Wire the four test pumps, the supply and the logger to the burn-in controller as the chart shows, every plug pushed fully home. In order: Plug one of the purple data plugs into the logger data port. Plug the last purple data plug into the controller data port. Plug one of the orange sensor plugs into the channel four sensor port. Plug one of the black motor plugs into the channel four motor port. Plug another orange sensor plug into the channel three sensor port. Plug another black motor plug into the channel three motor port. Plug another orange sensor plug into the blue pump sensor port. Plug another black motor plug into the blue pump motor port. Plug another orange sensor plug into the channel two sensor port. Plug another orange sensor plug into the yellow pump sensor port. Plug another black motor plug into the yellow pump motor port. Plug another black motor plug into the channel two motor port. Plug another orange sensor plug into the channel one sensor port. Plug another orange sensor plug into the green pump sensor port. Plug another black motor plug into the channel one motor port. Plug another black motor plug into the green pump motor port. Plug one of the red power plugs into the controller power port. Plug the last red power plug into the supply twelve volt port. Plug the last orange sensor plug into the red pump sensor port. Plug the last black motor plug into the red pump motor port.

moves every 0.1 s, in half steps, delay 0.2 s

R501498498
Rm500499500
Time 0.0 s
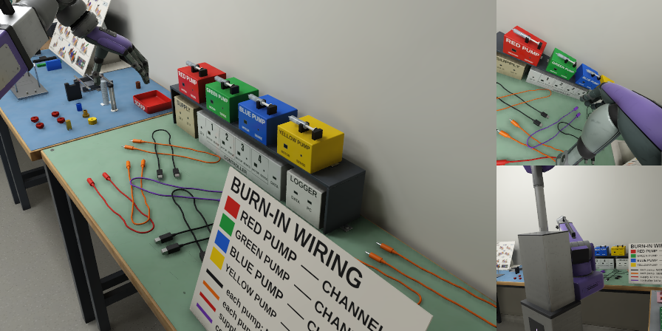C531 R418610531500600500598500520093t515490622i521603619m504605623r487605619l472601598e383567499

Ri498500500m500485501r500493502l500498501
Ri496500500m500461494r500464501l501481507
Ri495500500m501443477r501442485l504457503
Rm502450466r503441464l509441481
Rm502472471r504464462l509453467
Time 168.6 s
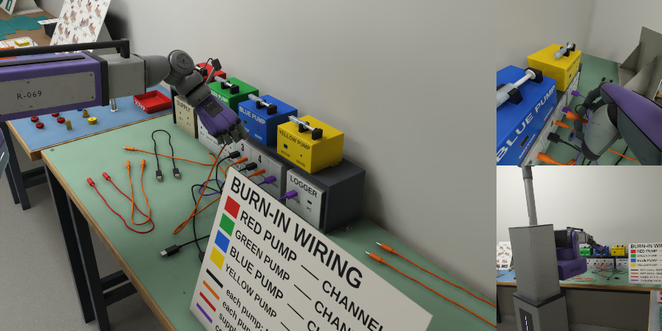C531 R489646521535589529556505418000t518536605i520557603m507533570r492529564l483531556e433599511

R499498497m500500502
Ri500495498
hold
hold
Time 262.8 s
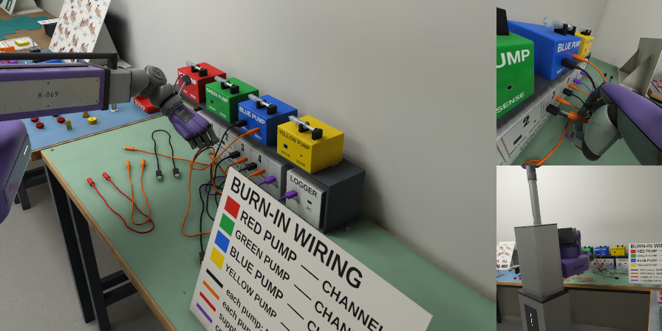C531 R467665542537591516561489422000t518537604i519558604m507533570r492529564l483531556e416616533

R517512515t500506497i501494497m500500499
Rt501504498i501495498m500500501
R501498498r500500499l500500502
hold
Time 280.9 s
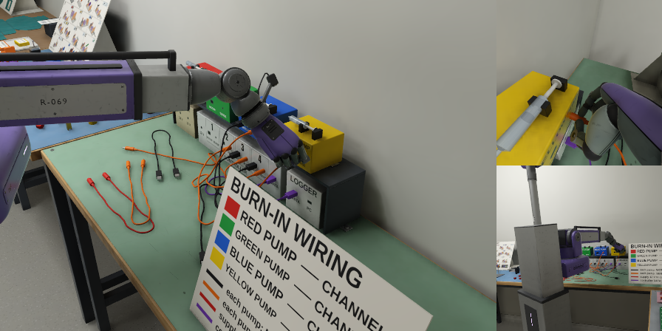C531 R520646494533588535560509420000t517538604i519556603m507532570r492529564l483530557e461598487

Ri500501500r500500499
Rt500498499i500501500r500500499
Rt500497500i500503501
Rt500493499i499508501m500500504r500500503l500500502
Rm500502509r499501505l500501508
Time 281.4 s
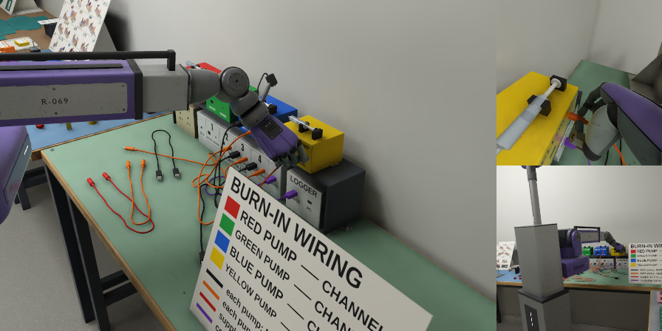C531 R520646494534588533559508420000t516536604i519558603m507532570r493529565l483530557e461598488

Rt501497500i499504501m499503510r499501505l500500506
Rt501500500i499500500m499503509l499501509
Ri500499500m500502507r499501503
Rm500501505r500501503
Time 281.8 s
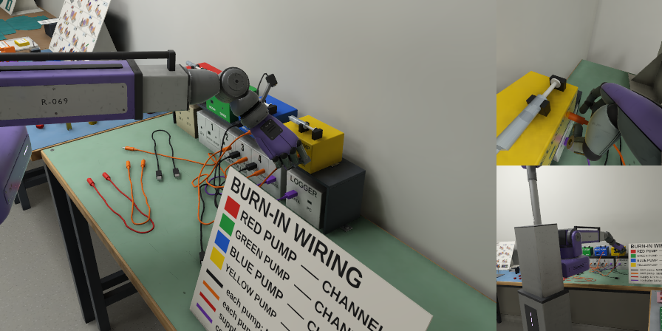C531 R520646493534588533559508420005t516529604i518566605m507534578r492530570l483531562e461598488

Rm500501503r500501503
Rm500501502r500501503l501501502
Rm500501502l501501502
R494488495t500499500i499501500l501501502
R485468489r500500501
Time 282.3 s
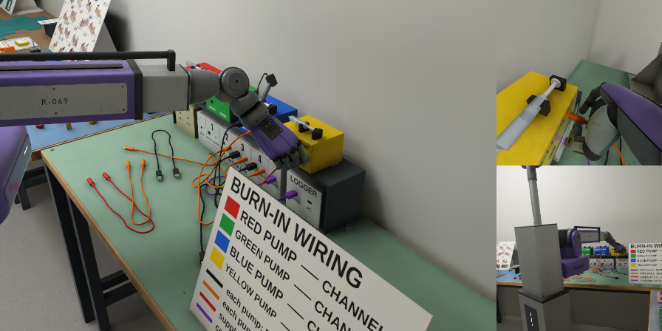C531 R520646493534588533559508420006t517530604i518565605m506536586r492532576l481532569e461598488

R480454466500502500500i500501500
R483454439499506502500r500499501
R491472425499516502500t500499500i500501500
R500498434500528504500
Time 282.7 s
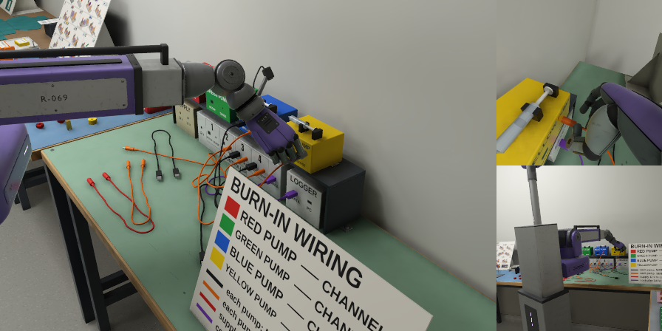C531 R517640490534588533558508419007t517529604i518566605m506537587r492532577l482532570e459594486

R503518451499536506500
R505526462498538508500
R504526469498540508500i500501500
R504526469500540509500
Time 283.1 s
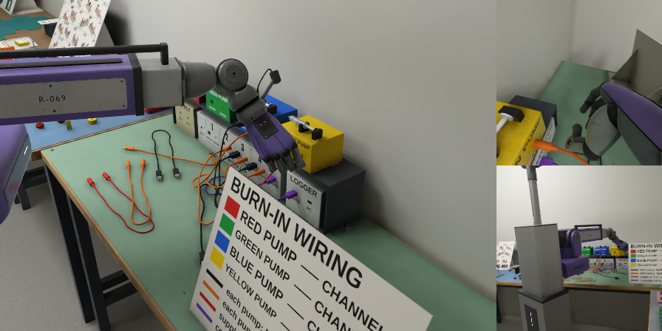C531 R518640477536589526542510410008t517528604i518567605m506537587r492531578l482532570e460592480

R504526469500540509500
R504528464500538509500
R505528462498538508500
R504530458498540508500
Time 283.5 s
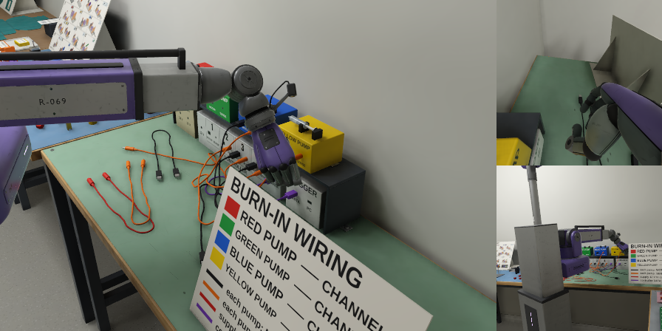C531 R518646471537591516515511402009t517528604i518568605m506537587r492531578l482532570e467595482

R505528456500540509500
R506528454500538509500
R508528455500538509500
R508530455498538508500
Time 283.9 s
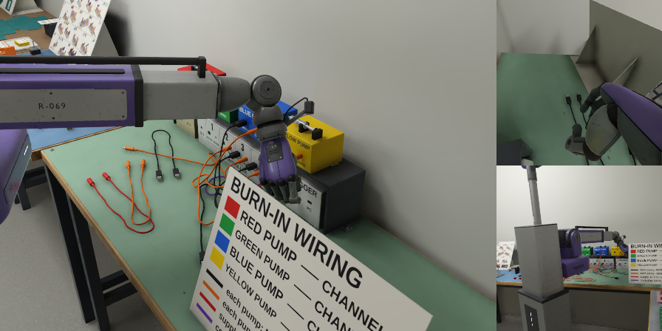C531 R520653461534594505485511402009t517528604i518568605m506537587r492531578l482532570e479601480

R507530457498540508500
R506528459498540508500
R508526460498540508500
R508526464498538508500
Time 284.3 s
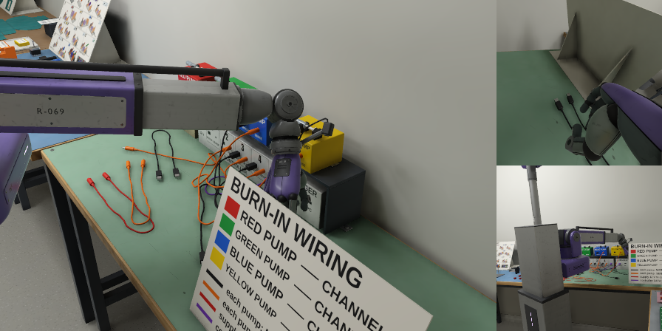C531 R521658454530595497462509408009t517528604i518568605m506537587r492531578l482532570e488604477

R510526465498538508500
R509528467498538508500
R508530469497538507500
R508532469497536507500
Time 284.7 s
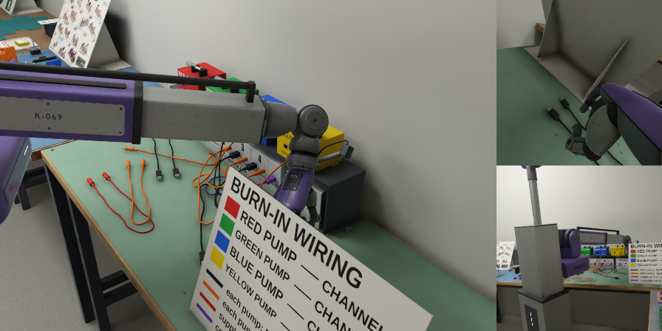C531 R523664446523597489438506422009t517528604i518568605m506537587r492531578l482532570e500610472

R507534475498530508500
R504536482499522506500
R502528490500514504500
R500514496
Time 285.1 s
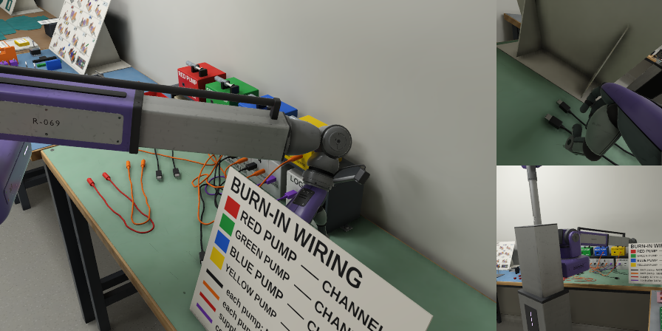C531 R524671441515597483422501438009t517528604i518568605m506537587r492531578l482532570e511616467

hold
hold
hold
hold
hold
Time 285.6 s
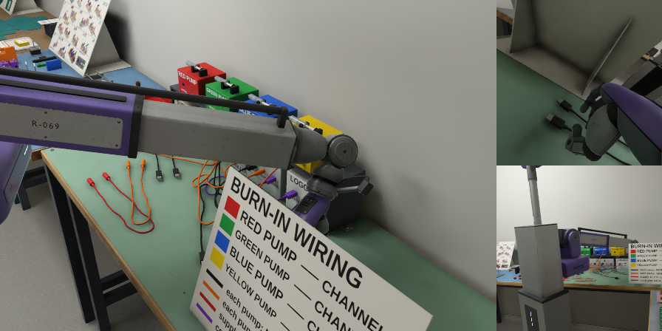C531 R524674440513598482419500441009t517528604i518568605m506537587r492531578l482532570e514620465

R505516489499500497500
R512538479497498496500
R516554475
R515556478
R509550486498500499500
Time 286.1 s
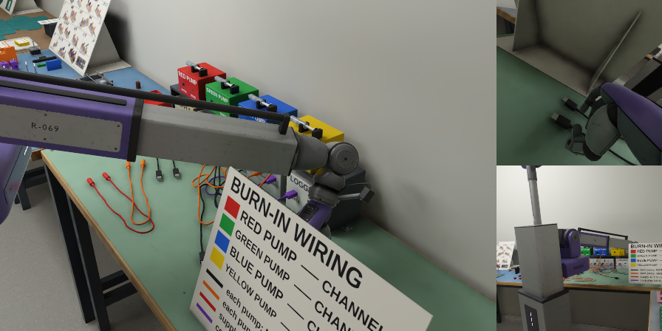C531 R526679438514597481420500440009t517528604i518568605m506537587r492531578l482532570e515623464

R501536494
R499518497
R498506499
R498506499t500503501i500498501
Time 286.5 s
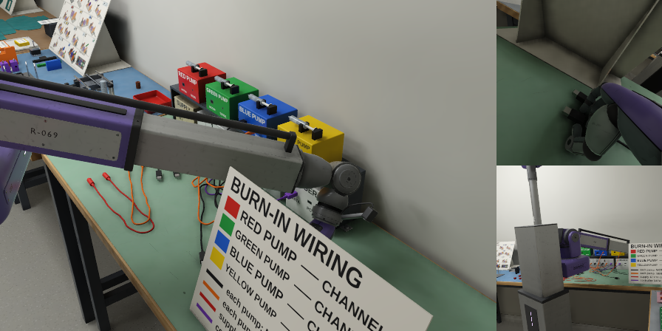C531 R528687435514597480420500440009t517528603i518567604m506537587r492531578l482532570e517632462

Rt500505501i500496501
hold
Ri500496500
Ri500496500
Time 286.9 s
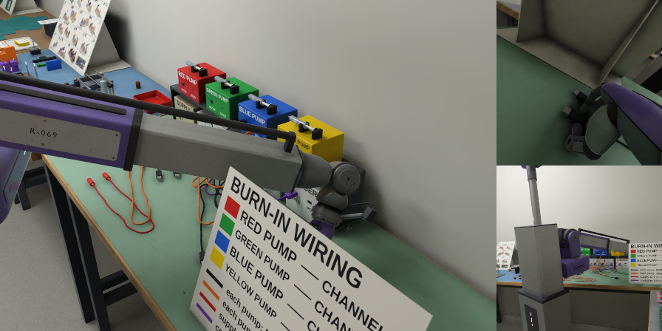C531 R528687435515597480420500440005t518531604i518565605m506537587r492531578l482532570e517633462

Ri500496499
Rt500503501i501496500
Rt499500500i500500501
Rt500503499i501496499m500499498r500500498l501500499
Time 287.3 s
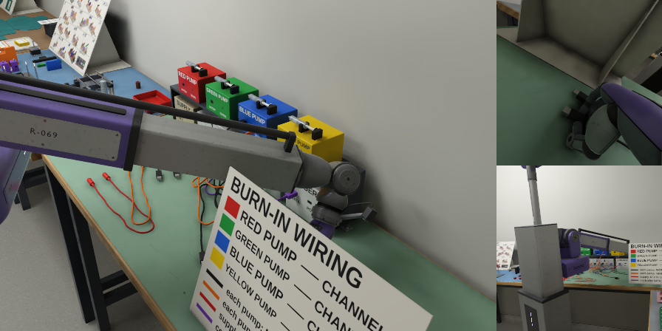C531 R528687436515597480420500440001t518532603i519561604m506537587r492531578l482532570e517633462

Rt500508496i501492495m500498496r500499496l501499497
Rt501511495i502490494m500498496r500499496l502499496
Rm500498496r500499496l502499496
Rt500511495i502489494m500498496r500499496l502500496
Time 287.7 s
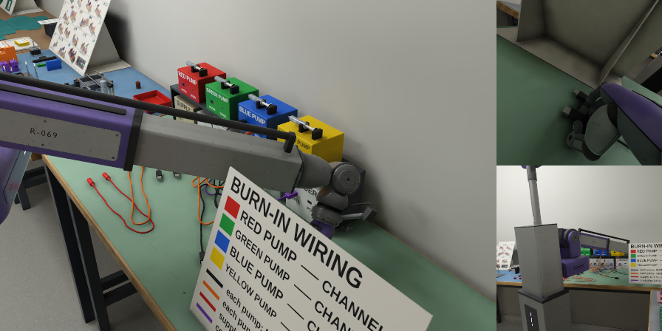C531 R528688436515597480420500440000t518534603i519560603m507535584r492531576l482531568e517633462

Rm500498496r500499496l501499496
Rm500499496r500499496l501499496
Rm500499496r500499496l501499496
Rm500499496r500499496
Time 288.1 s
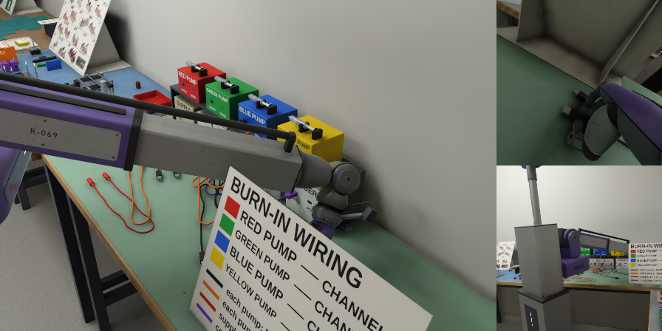C531 R528687436515597480420500440000t518534603i519560603m507533579r492529572l484530563e517633462

Rm500499496r500499496
Rm500499496r500499496l500501499
R496502498t501513493i503487493m500500497
R496484500500496500500t502517490i504483489m500500497l500501499
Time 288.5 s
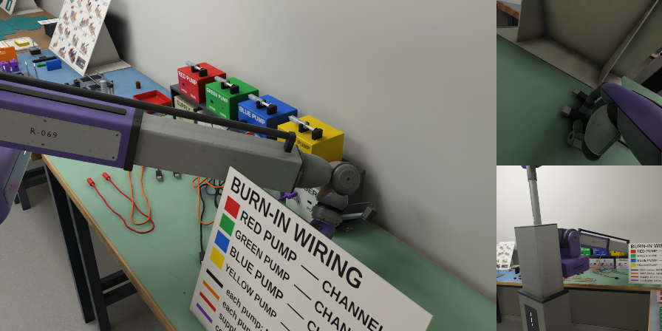C531 R528687436515597480420500440000t518535603i519560603m507532574r492528568l484530559e517633462

R492462507500492500500t502518489i504482489m500501498r499501498
R484436519500480500500i504484490m500501498
R477424531500468500500t501513492i503488493m500500498r500500497l500500499
R470424539500460500500t500509495i501492496r500500497
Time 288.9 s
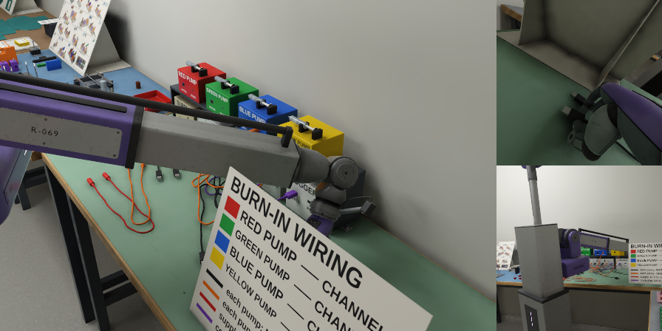C531 R527683437516597481422500437000t518535604i519559603m507532571r492528565l483531557e515630463

R471428544500458500500i502491496
R473434543500458500500t500511493i502489494
R473436543500458500500t501510493i502489494
R473438543502458501500t501511493
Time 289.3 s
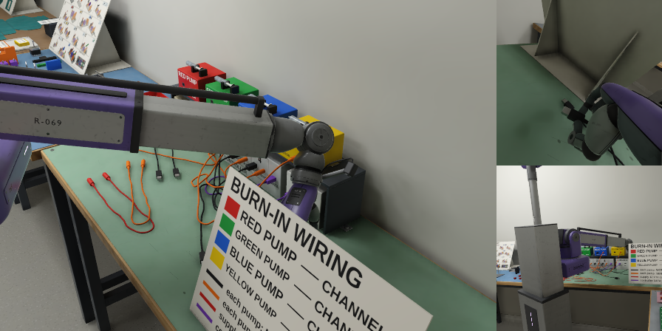C531 R522669445520597486442500419000t518535604i519560604m507532569r492528564l483531556e503617471

R471438542501458503500t501509495i502491495
R473438543499458502500
R473440543500458500500t501509494
R474442545501458498500l501500501
